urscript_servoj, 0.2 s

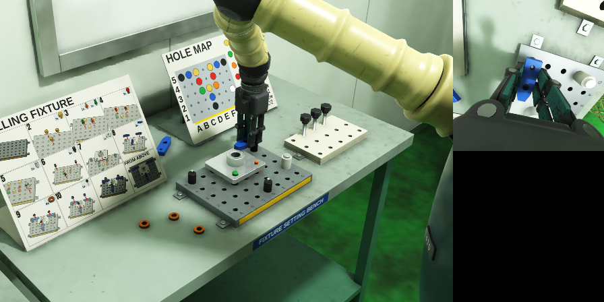R joints 116 2 -56 110 72 -50 32, 528 -654 79, 0 -1 -100, -77 64 -1, 28. Torso joints 700. Camera 488 776 913, 6 -85 -53, -100 -9 3
servoj([2.0285, 0.0415, -0.9763, 1.9215, 1.2622, -0.8701, 0.5547])
rq_move(192)
set_torso([0.700])

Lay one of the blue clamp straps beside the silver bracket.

servoj([2.0264, 0.0446, -0.9707, 1.9223, 1.2674, -0.8645, 0.5508])
rq_move(255)
